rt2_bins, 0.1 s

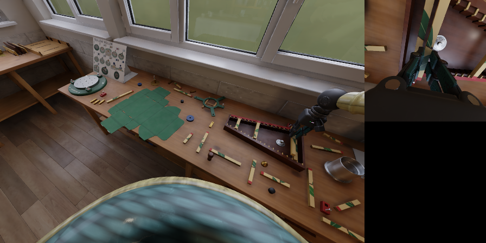R 681 -466 817, -2 0 -100, 25 97 0, 16. Base. Head 15 49. Camera 125 19 1393, 63 17 -76, 26 -97 0

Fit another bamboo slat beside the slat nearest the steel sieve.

0 128 128 126 128 128 128 233 128 128 128 128 128
